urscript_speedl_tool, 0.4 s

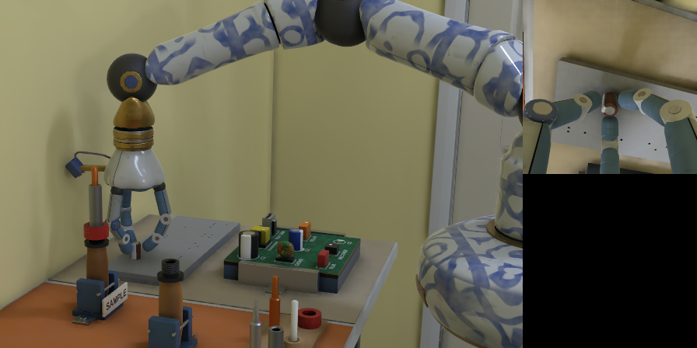R -185 414 1226, 0 100 0, 53 0 85, 21, tips 0 -18 146, 16 9 146, -16 9 146. Base. Camera 455, 1 24 97, 100 -2 0

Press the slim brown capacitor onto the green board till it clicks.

speedl(in_tool([-0.001, 0.001, 0.007, 0.00, 0.00, 0.00]), a=5)
rq_move(255)
set_thumb([0.000, 0.016, 0.000])
set_index([-0.010, -0.005, 0.000])
set_middle([0.011, -0.006, 0.000])
set_base([0.000, 0.000, 0.000])
